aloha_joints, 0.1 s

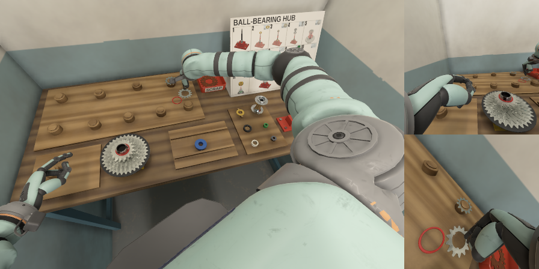R joints 58 59 -67 81 62 -64 85, 593 -340 41, -3 1 -100, 95 -32 -3, 0, tips 17 37 68, 15 41 105, 5 37 63. L joints 0 25 -13 137 51 -71 66, 389 110 137, 17 -69 -71, -98 -5 -18, 0, tips 27 -66 80, 24 -92 102, 4 -34 54. Torso joints 281. Base. Camera 94 -43 577, 41 -34 -84, -58 -81 5
[0.008, 0.429, -0.229, 2.387, 0.883, -1.233, 1.151, 0.00, 0.027, -0.066, 0.080, 0.024, -0.092, 0.102, 0.004, -0.034, 0.054, 1.017, 1.036, -1.178, 1.407, 1.086, -1.109, 1.480, 0.00, 0.017, 0.037, 0.068, 0.015, 0.041, 0.105, 0.005, 0.037, 0.063, 0.281, 0.000, 0.000, 0.000]

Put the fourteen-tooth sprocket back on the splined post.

[0.005, 0.429, -0.231, 2.383, 0.880, -1.226, 1.144, 0.00, 0.027, -0.066, 0.080, 0.024, -0.091, 0.102, 0.004, -0.034, 0.054, 1.022, 1.036, -1.197, 1.434, 1.041, -1.140, 1.585, 0.00, 0.017, 0.037, 0.068, 0.015, 0.040, 0.105, 0.005, 0.037, 0.063, 0.283, 0.000, 0.000, 0.000]
